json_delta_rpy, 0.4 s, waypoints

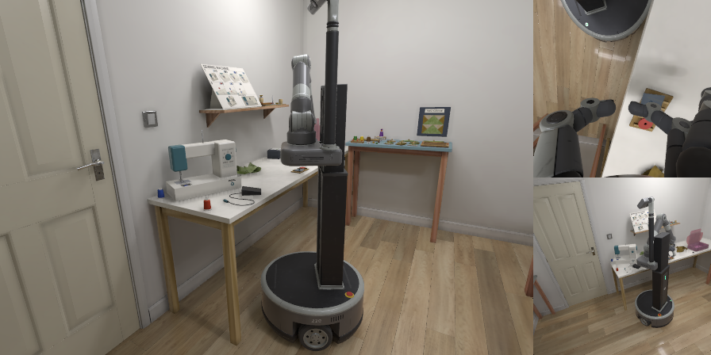R -18 -462 96, 0 0 -100, 96 -29 0, 19, tips 0 -22 158, 30 124 157, 0 20 160, -30 124 157. Base. Camera 139 1497 533, 7 -96 -27, -100 -6 -3

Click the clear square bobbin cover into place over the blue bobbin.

{"arm": {"position": {"x": 65.4, "y": -60.6, "z": -12.5}, "rotation": {"roll": 0.1, "pitch": -0.1, "yaw": 0.0}, "thumb": {"thumb_x": 0.0, "thumb_y": -0.1, "thumb_z": -0.2}, "index": {"index_x": 0.0, "index_y": 0.1, "index_z": -0.1}, "middle": {"middle_x": 0.0, "middle_y": -0.4, "middle_z": 0.1}, "ring": {"ring_x": 0.0, "ring_y": 0.2, "ring_z": -0.2}}}
